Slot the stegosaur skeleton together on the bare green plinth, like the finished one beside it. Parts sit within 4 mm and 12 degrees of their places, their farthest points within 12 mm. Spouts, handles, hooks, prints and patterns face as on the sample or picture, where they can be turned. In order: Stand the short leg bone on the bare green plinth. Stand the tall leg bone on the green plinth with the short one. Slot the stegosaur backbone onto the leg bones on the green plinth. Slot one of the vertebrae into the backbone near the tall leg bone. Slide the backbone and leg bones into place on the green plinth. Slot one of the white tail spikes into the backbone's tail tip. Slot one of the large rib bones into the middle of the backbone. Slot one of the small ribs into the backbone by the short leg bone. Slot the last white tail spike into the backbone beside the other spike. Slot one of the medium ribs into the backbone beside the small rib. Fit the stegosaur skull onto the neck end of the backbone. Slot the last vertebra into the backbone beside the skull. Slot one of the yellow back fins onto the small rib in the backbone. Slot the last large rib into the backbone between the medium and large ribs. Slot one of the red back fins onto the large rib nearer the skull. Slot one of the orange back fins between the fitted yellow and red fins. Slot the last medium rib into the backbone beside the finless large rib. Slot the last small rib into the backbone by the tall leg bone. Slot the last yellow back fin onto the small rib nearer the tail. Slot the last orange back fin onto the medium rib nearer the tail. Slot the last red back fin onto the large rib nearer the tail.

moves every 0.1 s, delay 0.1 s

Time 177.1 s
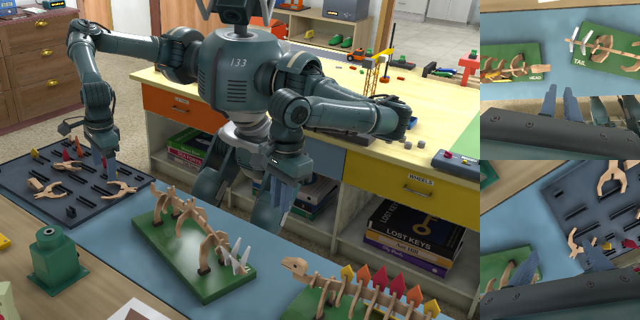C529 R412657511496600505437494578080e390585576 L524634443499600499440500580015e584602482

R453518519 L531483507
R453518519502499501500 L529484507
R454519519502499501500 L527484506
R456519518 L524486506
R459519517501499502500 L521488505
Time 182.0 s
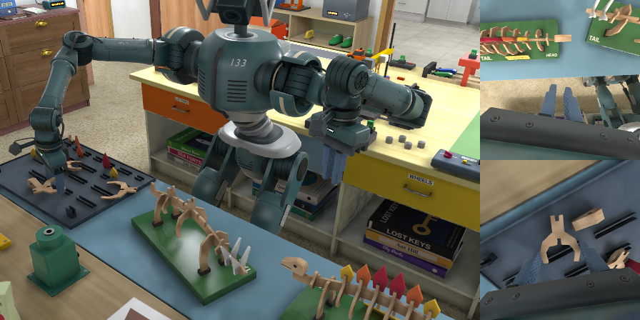C529 R371677528492599508436488576069e379596594 L548621448499600499440500580015e599600494

R500447499500500500500 L499500501500500500504
R500445500 L494498504501500501500
R500445500 L486495508503499503500
R501445500500499500500 L474491514504497506500
R503447498500497499500 L464488519505496508500
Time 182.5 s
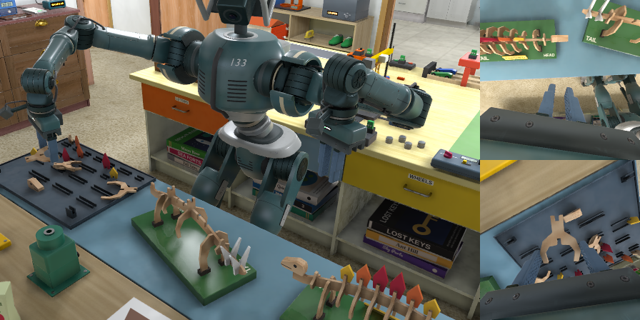C529 R371650528492599508436488576069e380586598 L545620450498600501440498580019e598599493

R510453497498493496500 L457485524507496509500e489489492
R517461495497488494500 L452484526508496510500e486485491
R521472495496485493500 L449482528509495510500
R522482494496483492500 L449482528509495511500
R522489494495483492500e500498503 L449482527509495511500
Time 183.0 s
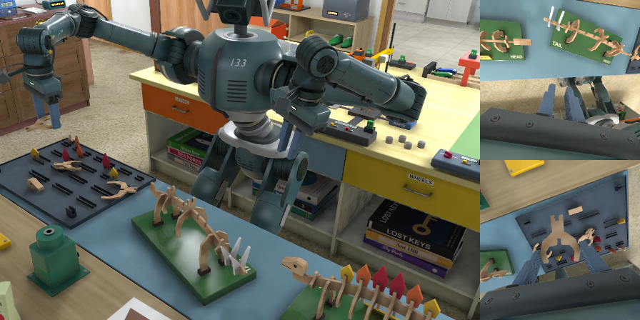C529 R378628526497600503424496565069e382578599 L523612462481597513436478573019e592593489

R523493494494483493500e499499504 L450482527510495511500
R523495495494483493500 L450482528510495510500
R523496495494483493500 L450482528510496510500
R523497494493484494500 L449481527510496510500
R523497494492484494500 L450481527510496510500
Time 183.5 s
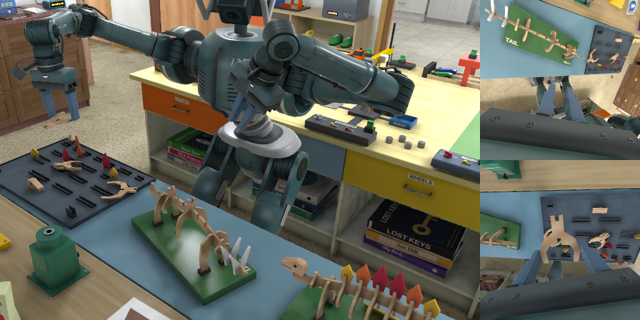C529 R389623523511599495408512537069e382579601 L497603478463589527436455562019e582587484

R523496494492484494500 L450481527510495510500e478489493
R523496494492484495500 L450482527510496510500e477489494
R523496495492484495500 L451487527509496509500e476491494
R523496494491484495500 L453494526508497508500e476494494
R522496494490484496500 L462505522506498505500
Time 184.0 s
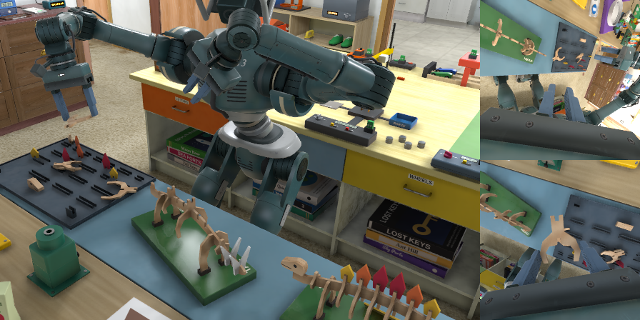C529 R400622520521597486403523510069e380582602 L473594491449577538440436549019e569582480

R522496494490484496500 L472513517503499503500
R523496495490484496500 L481515512
R523496495490485496500 L488512508
R523496494489485497500 L495507503
R523496494488485497500 L499503501
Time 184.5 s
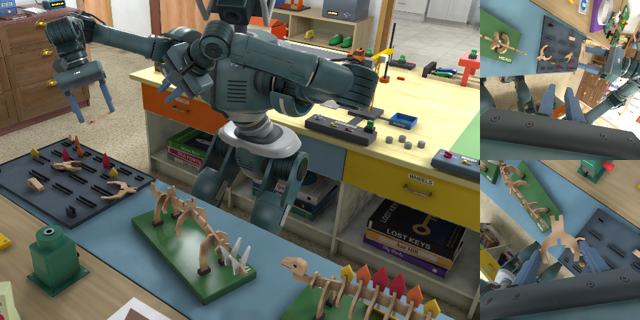C529 R413619517535591477408528474069e379585602 L457598501443571542443429542019e561582478

R523496495488485497500e499504500
R522495495488486498500
R522495494488486498500
R523495494487486498500
R523496495487486498500
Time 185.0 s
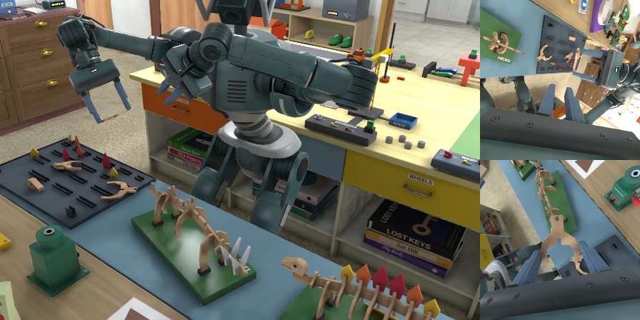C529 R425617514545583468420523445069e379588602 L457599502443571542443429542019e560582478

R522495495486487499500
R522495495486487499500
R522495494486488499500
R522496494486488499500
R521496495487489500500
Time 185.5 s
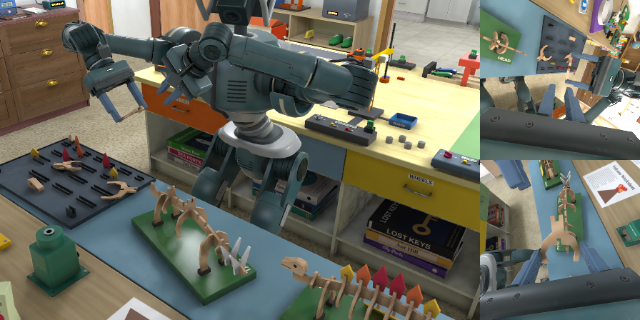C529 R437615511555574461436507423069e378592600 L457599502443571542443429542019e561582478

R518496496488491500500
R515497497490492500500
R511497498493494499500
R507498498495496500500
hold
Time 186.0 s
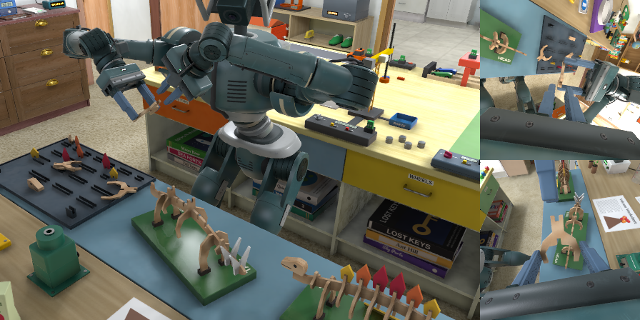C529 R446613509562566457449491414069e378595598 L457599502443571542443429542019e561582478

R501500500499500500500
R500500500
hold
hold
L500500499
L499500499500499500500
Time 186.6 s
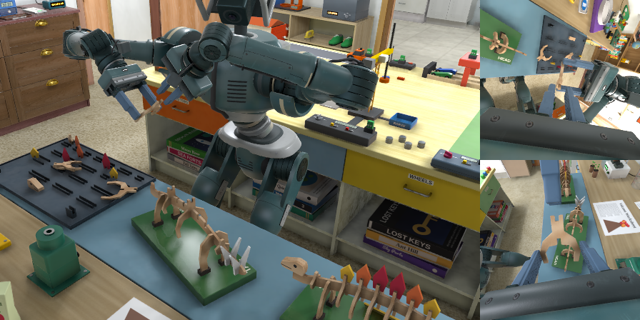C529 R447613509562565456451489414069e378596597 L457599502443571542443429542019e561582478

L498502501
L497504503
L495507504
L492509505
L492510505
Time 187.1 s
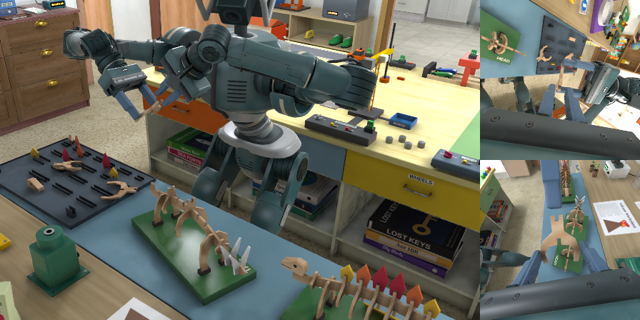C529 R447613509562565456451489414069e378596597 L456600502443571541443429542019e560582477

L492509505
L494507505
L495505503
L498503501
hold
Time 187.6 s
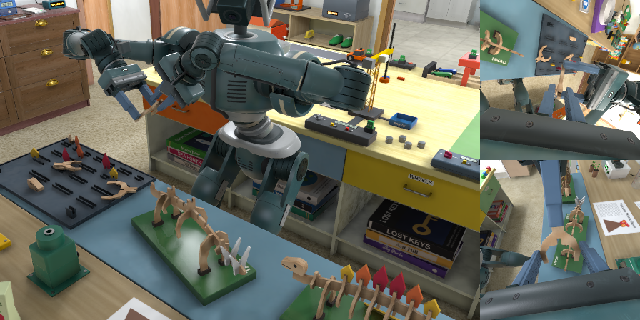C529 R447613509562565456451489414069e378596597 L452605505443571541443429542019e557583477

L500500500
L500500500500500500481
hold
hold
hold
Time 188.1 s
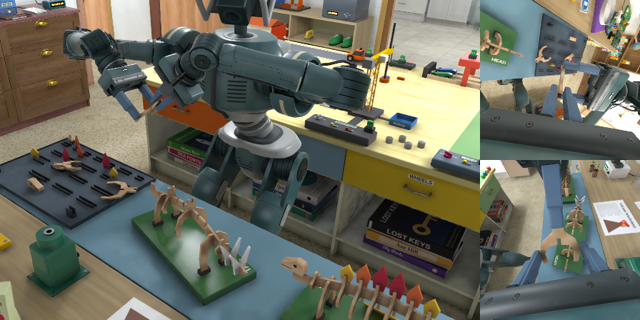C529 R447613509562565456451489414069e378596597 L451605505442571541443429542012e557583477

hold
hold
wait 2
R500500500500500500510
R500500500500500500509
hold
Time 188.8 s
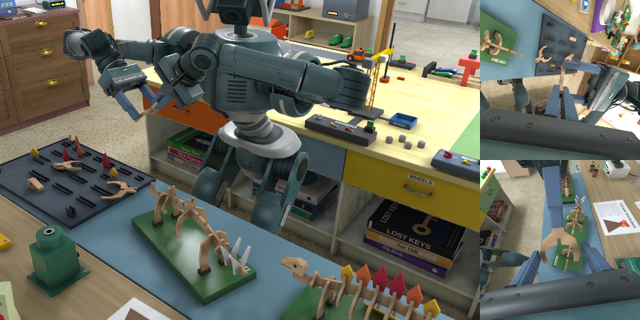C529 R447613509562565456451489414078e378596597 L452605505442571541443429542005e557583477

L499500500
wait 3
R500499501
R498498501
R494494504
R489490507
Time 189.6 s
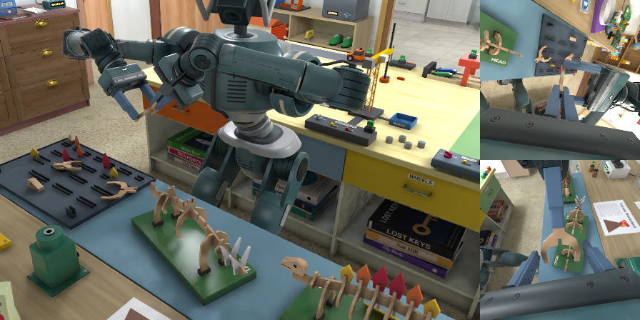C529 R447612509562565456451489414078e378596598 L451605505442571541443429542005e557583477

R481484514501500500500e497494517
R472482520503502501500
R463487528507504502500
R458495534511507503500
R455503537514509505500 L501500500499500498500
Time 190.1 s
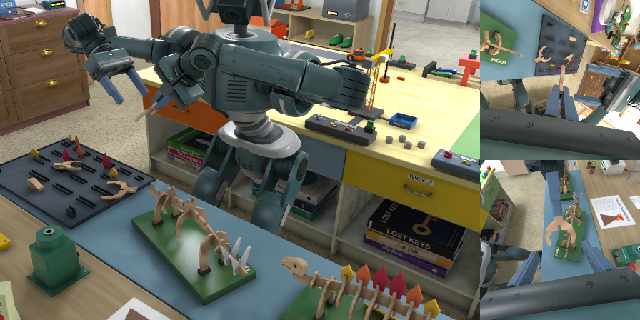C529 R435605518560568457448492415078e376594608 L451605505442571541443429542005e557583476

R456508539516510506500 L501500500497500496500
R455511539516511506500e501498532 L501500499495500493500
R455511538515512506500e502498530 L502500499493500490500
R455510538515512507500 L503499498491500488500
R455510539514512507500 L503499498490500486500
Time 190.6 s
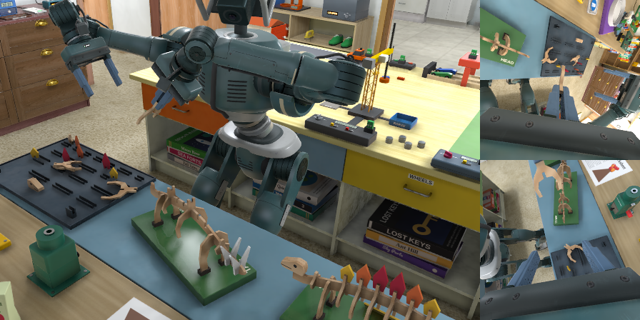C529 R414608536548581466435507425078e376593625 L452605505448577537438436545005e553579478

R455511539514513508500 L503500498489500484500
R455510538513513508500 L503499498489500484500
R455509538513513508500 L503498497489500485500
R455510538512514509500 L504499497490500485500
R455510538511514509500 L504498497490500486500
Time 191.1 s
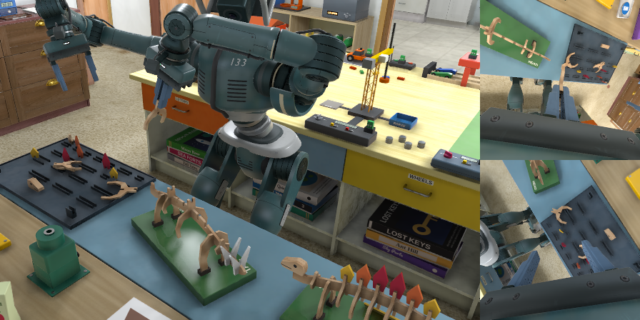C529 R388614558529593479417514447078e378596637 L454605503473594519424467556005e542568482

R455509539511514510500 L503498497490500486500
R456509538510514510500 L503498498491500488500
R458508536509513510500 L502499499493500490500e485488512
R463507531508511508500e505502512 L502499499495500493500
R470506525506509507500e505497510 L501499499497500496500
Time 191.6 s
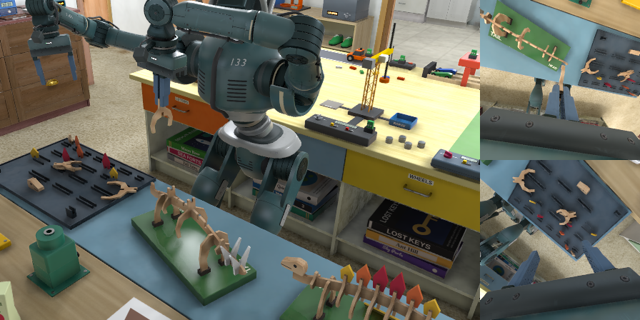C529 R368618576511599490405507470078e381599646 L455604502494600504419493559005e532560489

R478504518504507506500 L503502495499501498500
R485502512503505504500 L504505492500503499500
R492501506 L506515487500505500500
R497501502501501501500 L507525483500507500500
L509534480500509500500
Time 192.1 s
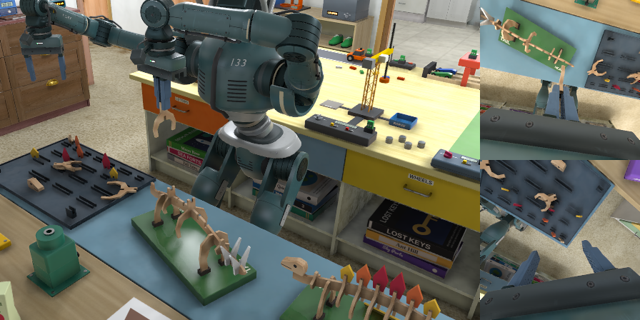C529 R355620587501600499401500483078e383599649 L457606499499600500422500562005e532561488

L511539477500509500500
L511543477500509500500
L510544477500509500500
L509542480500509500500e509518490
L509539483500508500500e508516492
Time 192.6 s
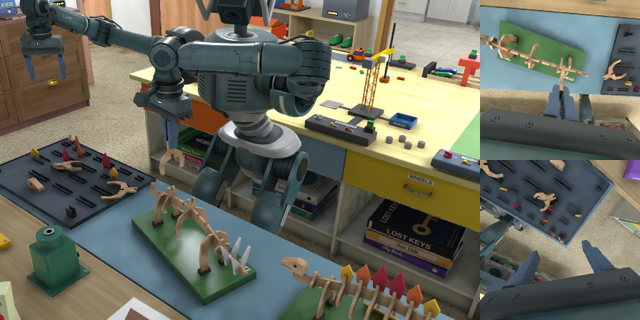C529 R355620587500600499401500484078e383599650 L462627487500600500433500574005e537572480

L507534487499506500500
L505529490499504500500
L502521494
L501514497
L500507499
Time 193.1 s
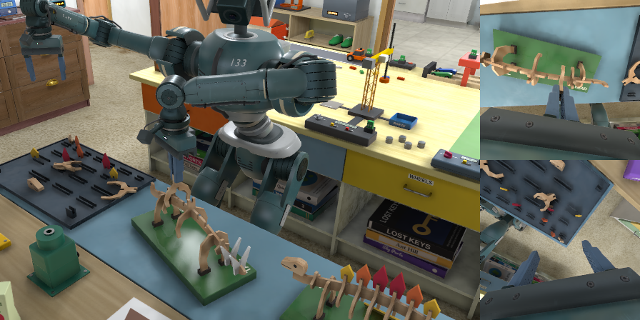C529 R355620587500600499401500484078e383599649 L465644481500600500440500580005e540580477

hold
hold
hold
L500502501
L500504501
L500507501
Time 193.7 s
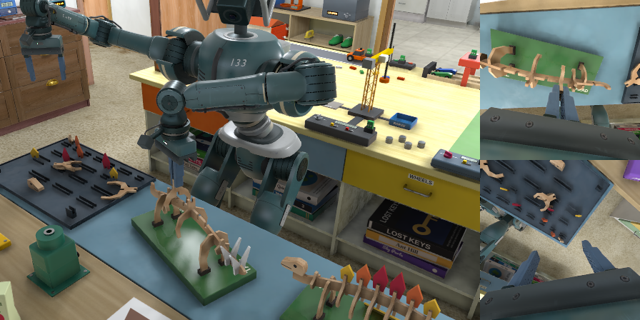C529 R355620587500600499401500484078e383599649 L465646480500600499440500580005e540580477

L500509500
L500510500
L500510500
L500510500
L500511500
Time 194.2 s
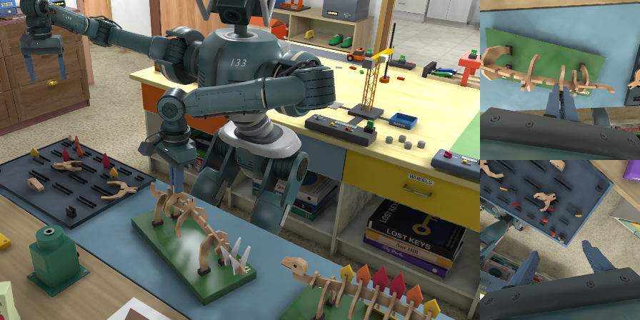C529 R355620587500600499401500484078e383599649 L465650481500600499440500580005e539582476

L500510500
L500510500
L500509501
L500507501
R500500499 L500508500501500500500
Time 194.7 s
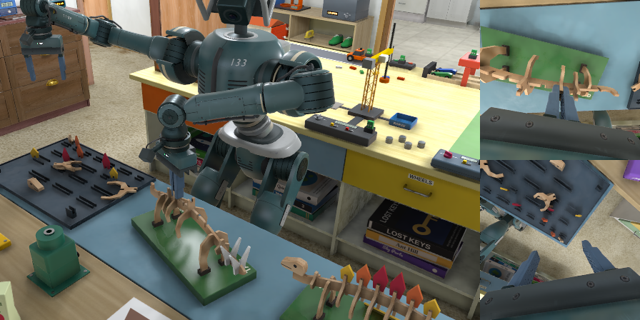C529 R355620588500600499401500484078e383599649 L465654481499600499440500580005e539584475

hold
hold
L501504500
L501501500501500499510
L500500500
L500500500500500500500
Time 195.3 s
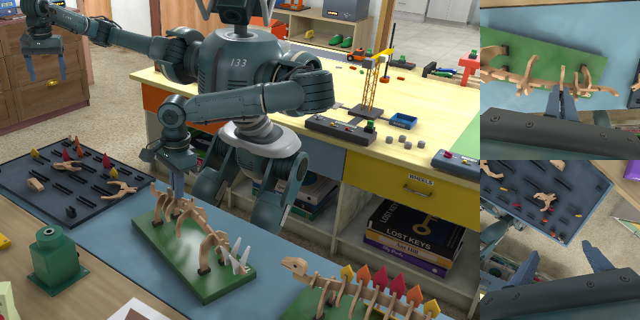C529 R355620587500600499401500484078e382599649 L465654481500600500440500580005e539584475

hold
hold
hold
R500500500500510500460 L500499500
R500500500500521500460 L500497500
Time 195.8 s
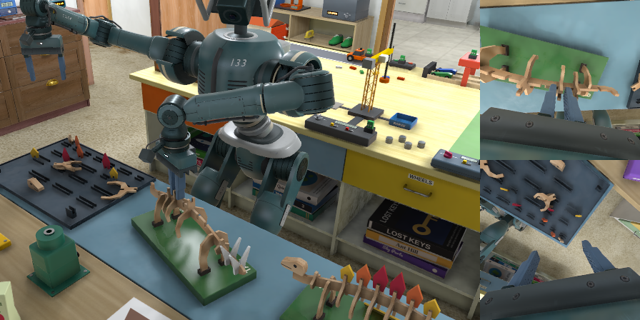C529 R355620587500600499401500484078e382599649 L465654481500600500440500580015e539584475

R500500500500534500460 L500494500
R500501500500543500462 L501490500
R500501500500548500500 L503485499
R500500500500549500500e501497501 L508481497
R500499500500550500500 L518481493
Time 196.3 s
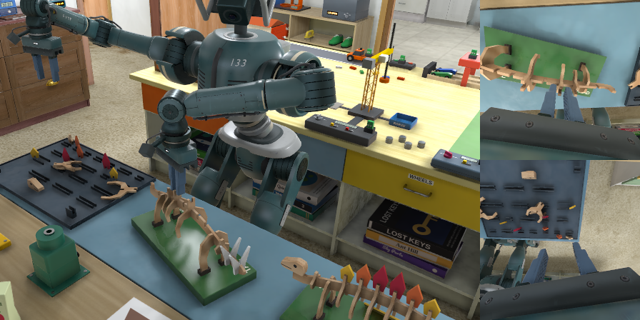C529 R355620587500600499407500536046e382600649 L465651481500600500440500580015e540583476

R500499500500550500500 L528483490
R500500500500549499500 L534485487
R500501500500547499500 L536486486
R500501501501539500500 L537487486e536499507
R500500500501529500500 L538488486
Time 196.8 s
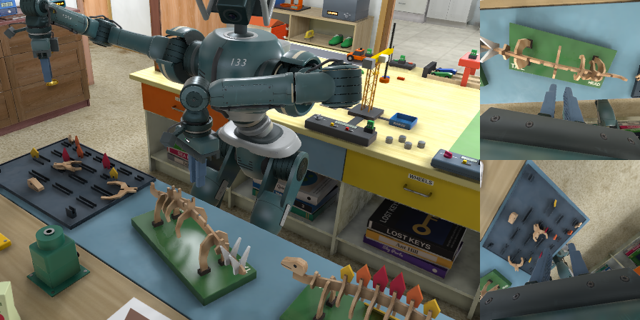C529 R355620587500600498477502597031e383599650 L479641475499600500440500580015e555581477

R500499495500518500500 L538488486
R500502488500509500500 L538489486
R499512480500506500500e497493491 L537489486
R499524474500508500500 L537489486
R498532470500510500500 L538489486
